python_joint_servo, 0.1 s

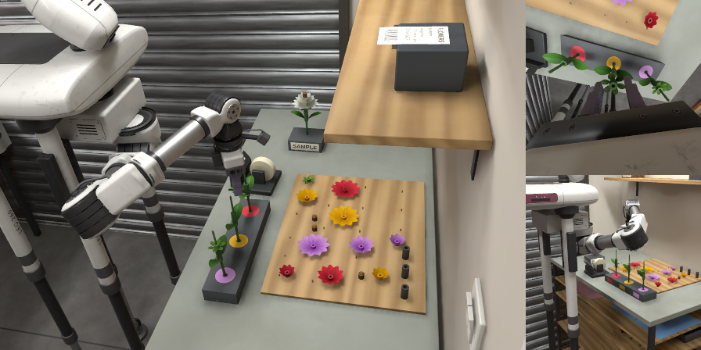R joints 82 103 -60 136 -59 101 -148, 519 -51 232, 0 -1 -100, 48 -88 0, 37. Torso joints 636. Base. Camera 910 -976 997, -26 76 -60, 96 25 -10
arm.servo_j([1.427, 1.791, -1.049, 2.371, -1.037, 1.759, -2.586])
arm.gripper.move(0.037)
torso.move(0.636)
base.move(0.000, 0.000, 0.000)

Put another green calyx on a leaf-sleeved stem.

arm.servo_j([1.471, 1.763, -1.025, 2.416, -1.022, 1.773, -2.614])
arm.gripper.move(0.035)
